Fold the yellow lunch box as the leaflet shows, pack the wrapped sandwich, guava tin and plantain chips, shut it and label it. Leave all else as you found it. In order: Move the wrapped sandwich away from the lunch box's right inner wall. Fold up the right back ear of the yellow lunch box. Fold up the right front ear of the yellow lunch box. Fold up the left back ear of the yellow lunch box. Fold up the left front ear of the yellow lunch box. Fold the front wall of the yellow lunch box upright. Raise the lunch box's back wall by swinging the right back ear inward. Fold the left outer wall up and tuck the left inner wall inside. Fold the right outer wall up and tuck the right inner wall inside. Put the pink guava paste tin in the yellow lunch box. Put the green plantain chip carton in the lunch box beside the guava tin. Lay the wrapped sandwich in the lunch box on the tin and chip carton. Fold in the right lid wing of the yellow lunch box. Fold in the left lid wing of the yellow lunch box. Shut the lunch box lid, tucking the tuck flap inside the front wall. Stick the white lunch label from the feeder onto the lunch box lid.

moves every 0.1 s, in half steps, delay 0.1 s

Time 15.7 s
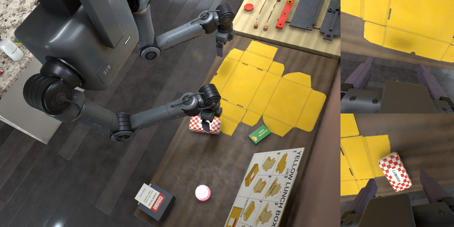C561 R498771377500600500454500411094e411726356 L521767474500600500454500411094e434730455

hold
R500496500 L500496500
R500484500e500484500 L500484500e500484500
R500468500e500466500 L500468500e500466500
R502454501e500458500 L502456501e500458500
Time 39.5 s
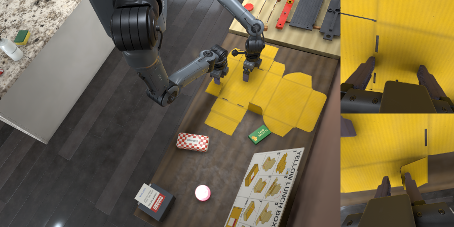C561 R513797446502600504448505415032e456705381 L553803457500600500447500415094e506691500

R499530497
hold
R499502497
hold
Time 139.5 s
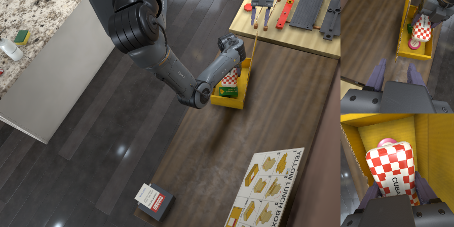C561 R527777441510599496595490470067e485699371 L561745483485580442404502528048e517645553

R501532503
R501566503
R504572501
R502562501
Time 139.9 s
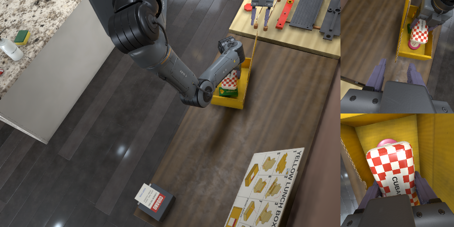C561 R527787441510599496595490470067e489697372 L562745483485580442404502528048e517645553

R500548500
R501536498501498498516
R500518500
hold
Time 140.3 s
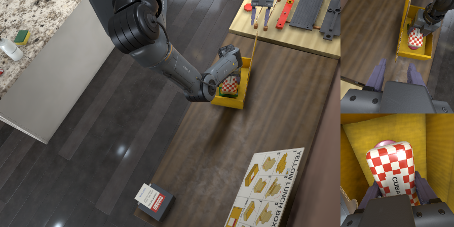C561 R527796441510599496595489471067e491696375 L562745483485580442404502528048e517645553

R500500500
hold
hold
R500494500502500501500
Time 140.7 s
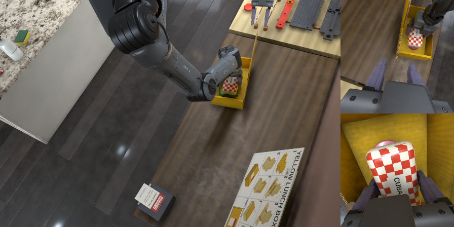C561 R527797441510599496595489471083e491697374 L562745483485580442404502528048e517645553

R497460501508500500500e498500468
R496424499515500498497
R495412488520500496500
R493418477520498498496
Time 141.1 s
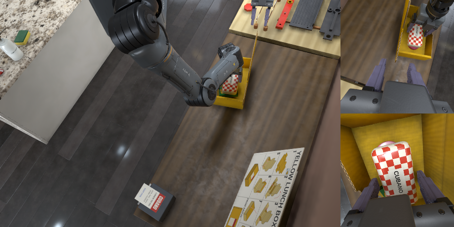C561 R527783440512599507595491470080e488697363 L562745483485580442404502528048e517645553

R487432456518498497500
R482446438518500497497
R476454423520500498500
R477456421520498498497
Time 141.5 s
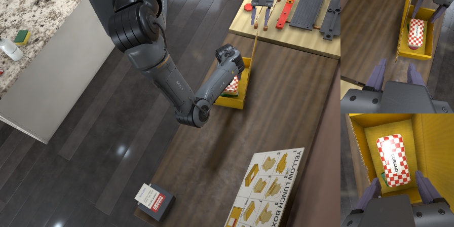C561 R523770428514597521595493469076e479695343 L561745483485580442404502528048e517645553

R477456419520498498500
R477456421520500498497e456444392
R475456421520500498500
R478456422520498496497
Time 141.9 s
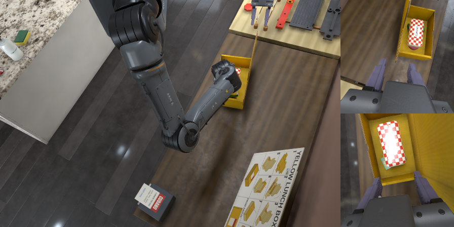C561 R518760411515592535595496469070e470683320 L562745483485580442404502528048e517645553

R482458423518498495500
R494458427518498497497
R524464438520498498500
R552470449520500496497
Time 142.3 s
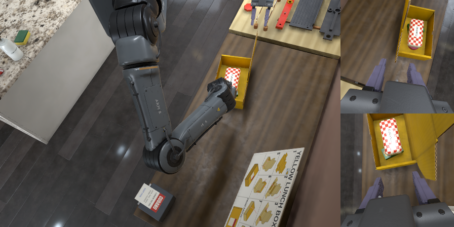C561 R517752396516587546595498470064e463668304 L561745483485580442404502528048e517645553

R572474458520500496500
R575476463520498498497
R549484478
R515494492502500501497
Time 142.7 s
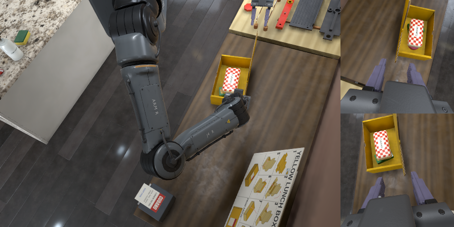C561 R532746387518579558596500471058e466663302 L562745483485580442404502528048e517645553

hold
R499502502500500500497
hold
R501506504500500500476 L499506496499500502481
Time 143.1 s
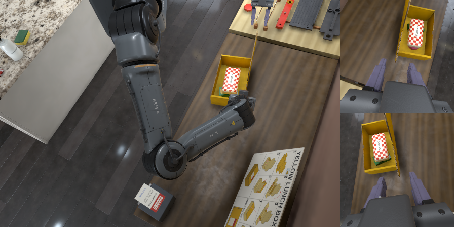C561 R532746387518579558596500471052e466664302 L562745483485580442404502528048e517645553

R506530521 L491530476499502504500
R511554537500502500500 L485556455496502505500
R513562544 L483564448
R513554540500500500500 L484558457
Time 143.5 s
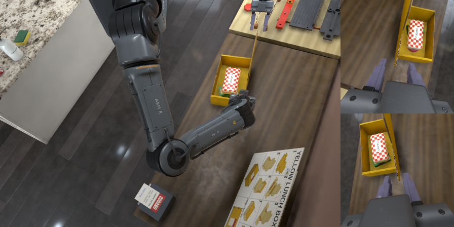C561 R534754393518579559595500470028e468672309 L559754477482578441404499529034e520652546

R509530524 L491534476
R502510507
L503500499
R498500499500500500472 L502500501500500500472
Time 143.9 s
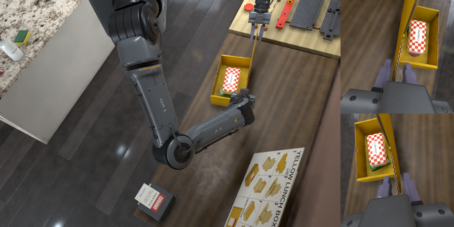C561 R535760397518579559596500470028e470676312 L558760472482578441404500529029e520655543

R500500500
hold
hold
hold
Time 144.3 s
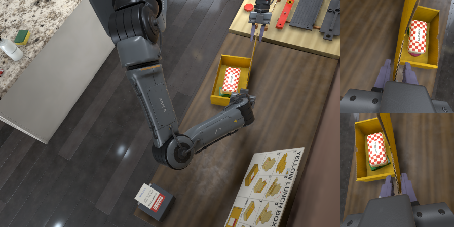C561 R535760397518579559596500470007e470676312 L558760472482578441404500529016e521655543

hold
R500500500500502500500 L498500499500498500500
R495500503500516500500 L494498500500484500500
R490500505500530500500 L489500501502470501500
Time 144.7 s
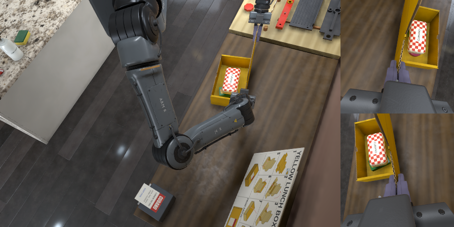C561 R535760397519579558595500468006e468676311 L558760472483578440404500527007e519656545

R487500508500536500500 L485500502500464500500e461504544
R489500507500538500500 L487500500500464500500
R491500508500538500500 L485500500500464500500
R491500510500538500500 L486500498500462500500
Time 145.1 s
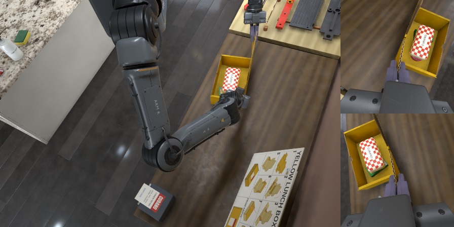C561 R532760398534579551583500444006e459677311 L555760473499579439400500501007e509657554

R490500512500538500500 L486500498500462500500
R490500512500538500500 L487500496498462499500
R492500512501536498500 L487500496498464499500
R494500513501536498500 L487500494498464499500
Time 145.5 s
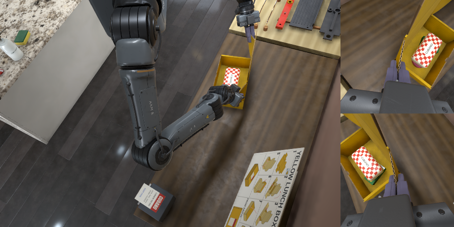C561 R530760400547579539564500423006e450681315 L552760472517579441404500472007e501659560

R496500513500538500500e473526533 L489500494500464500500
R496500513500538500500 L488500492500464500500
R496500513500538500500 L488500492500464500500
R496500513501536498500 L488500490498464499500
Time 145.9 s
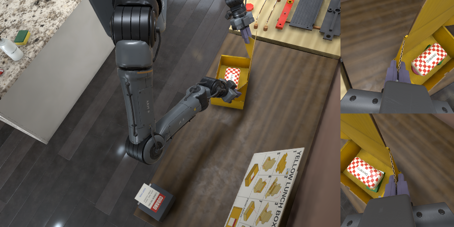C561 R529760403557579522536500407006e444687324 L549760471535579449418500443007e495661561

R498500514501536498500 L488502490498464499500
R498502514501538498500 L488502490499464497500e487520494
R497502516499538496500 L488502492497464497500
R495502515499536496500 L488502492497464495500
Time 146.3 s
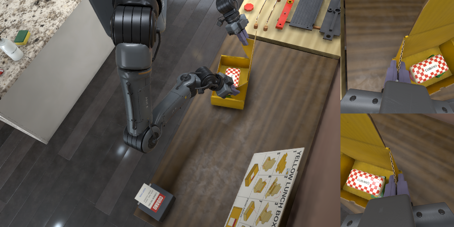C561 R528760405562578508513500401006e440695338 L547760469547578459434501425007e491666560

R495502515500536494500 L488502490497464495500
R496504513498538493500 L489504488495464494500
R495504515500538494500 L488504490495464494500
R493506515500534492500e487514588 L485506493496466492500
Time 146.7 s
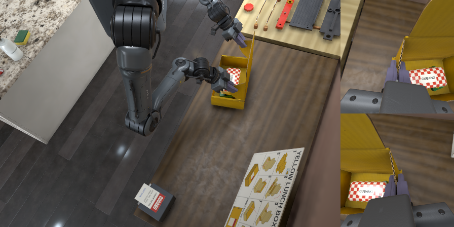C561 R527760409565575489485499401006e438701357 L545760467560575472457500410007e487675555

R488510511497526482500e472506575 L483510495492476485500
R482514511493516475500e462498559 L477516501489486476500
R478518510493508468500e457492551 L475520505489492469500
R476520509491504468500e460488548 L475522507489496467500
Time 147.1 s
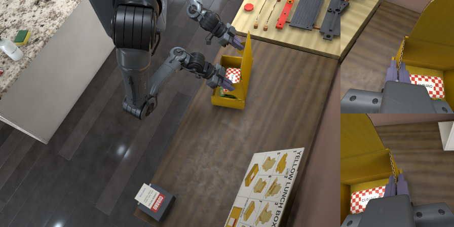C561 R524763411574563476468500405006e431701371 L541762467575563478473499404007e481684548

R474522509489502467500e478492543 L475524507489498467500
R477524507490500465500e490494545 L476526509487500467500
R479526506490498465500e493494556 L479528508488502465500
R482524505491498470500e496492566 L481526509491502468500
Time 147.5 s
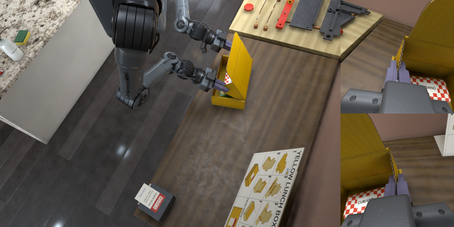C561 R518768413589535471468501405006e427700383 L535768469590536474473499404007e473692539

R488514505495498484500e501494544 L488516505493502481500
R495504503 L495506503
hold
L500502500
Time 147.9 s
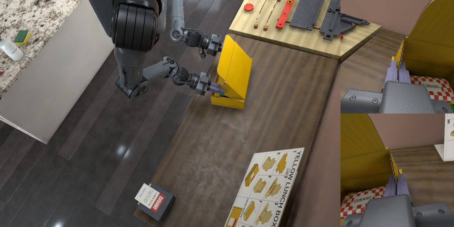C561 R517770413592528471469501405006e427699388 L534770469592528473472499404007e471695535

R500500500502500501522
hold
hold
hold
hold
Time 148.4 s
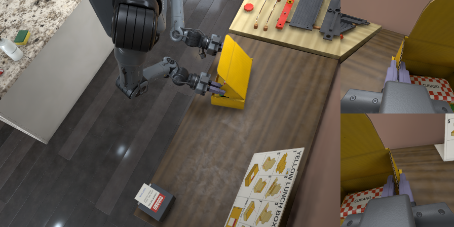C561 R517770413592528471469501405027e427699388 L534770469592527473472499404007e470695534

L500502500
R493498502
R460488513e467488511
R431478520498498499528e444476512
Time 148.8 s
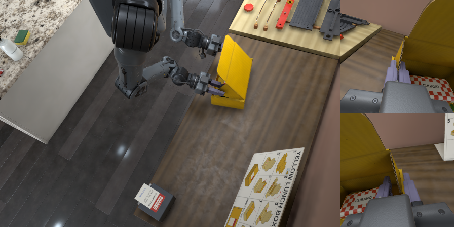C561 R513769414592528471469501405028e424698388 L534770469592527473472499404007e470695534

R443476509495488494500 L500502500500500500500
R474476488493478489500
R493478475491470489500
R500478475489468488500
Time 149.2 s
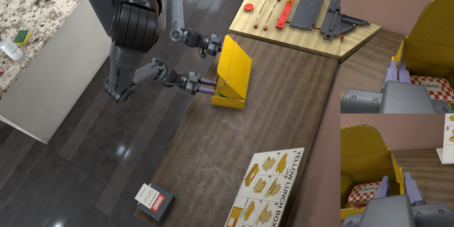C561 R505763413597520487487497401054e417696377 L533770469592527473472499404007e470695534

R500478473489468488500
R500480475491466489500
R498480474490466486500
R496480474490468486500
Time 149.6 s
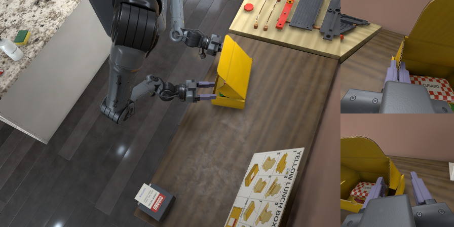C561 R505759408599512507508491401056e418694356 L533770469592527473472499404007e470695534

R496480474491468489500
R498480472491468489500
R498480474490468486500
R495480477489466488500
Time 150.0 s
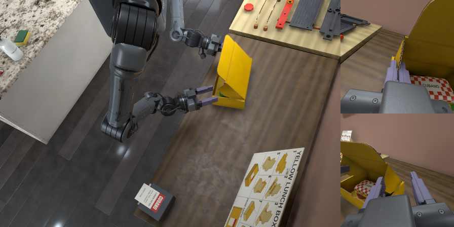C561 R504755402595504530531482407056e423690338 L533770469592527473472499404007e470695534

R498482480489466488500
R500484485490468486500
R503484497492468487500
R505486504491468489500
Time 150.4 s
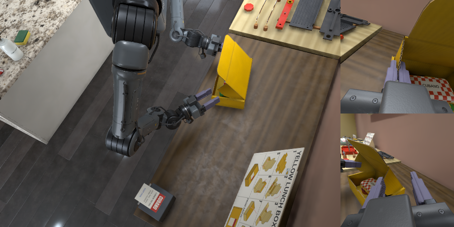C561 R504751399585499553550471419056e431685325 L533770469592527473472499404007e470695534

R508488509489468488500
R510490514489468488500
R511490518491466489500
R510492520491466489500
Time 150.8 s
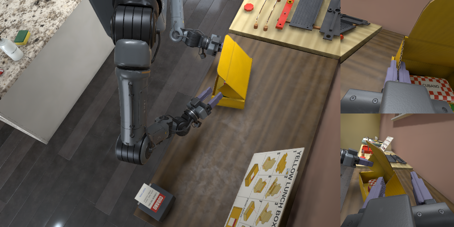C561 R506749402569497572566460436056e442681317 L533770469592527473472499404007e470695534

R510492522489468488500
R510492522489468488500
R510492520489466488500
R512494521489468488500
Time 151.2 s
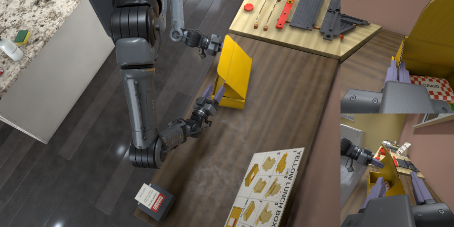C561 R508747407549498587575449457056e454678312 L533770469592527473472499404007e470695534

R510494520491468489500e565484487
R509494518491470489500
R508496509494480494500
hold
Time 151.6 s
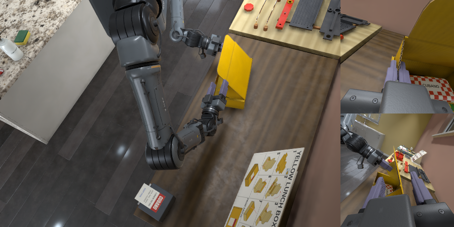C561 R510746411530500595577442476056e466675310 L534770469592527473472499404007e470695534

hold
hold
R507500517501500498477
R515502534499498497500
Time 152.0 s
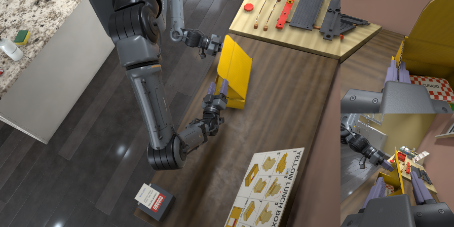C561 R511746413529500596577441476056e466676311 L533770469592527473472499404007e470695534

R520502544
R517500539500498500500
R509500524
hold
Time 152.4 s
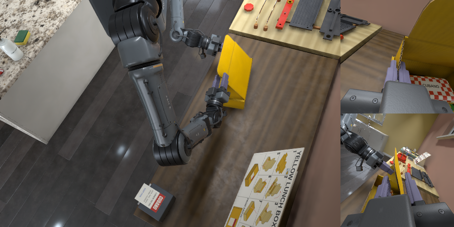C561 R514746420528500596577441477033e469679315 L533770469592527473472499404007e470695534

hold
R501500498500500500467
hold
R500500500
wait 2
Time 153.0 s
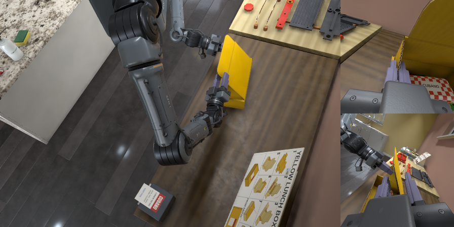C561 R514746420528500596577441477030e469679315 L533770469592527473472499404007e470695534

hold
hold
hold
L500500500499500502522
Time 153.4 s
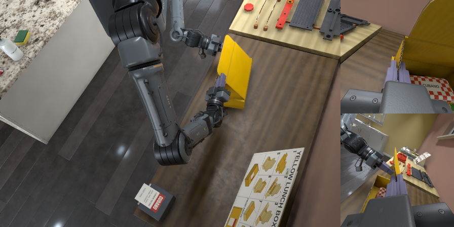C561 R514746420528500596578441477001e469679315 L533770469592527473472499404007e470695534

hold
hold
L500502500
hold
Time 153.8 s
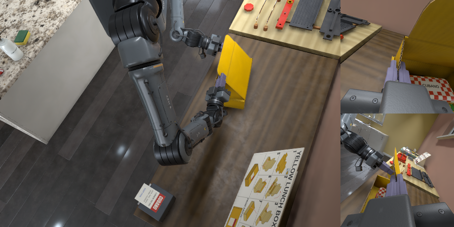C561 R514746420528500596577441477001e469679315 L534770469592528473472499404025e470695534

hold
L493498502500500500537
L462488513e469494518
R498500499499500497500 L431478525502500501500e442486536
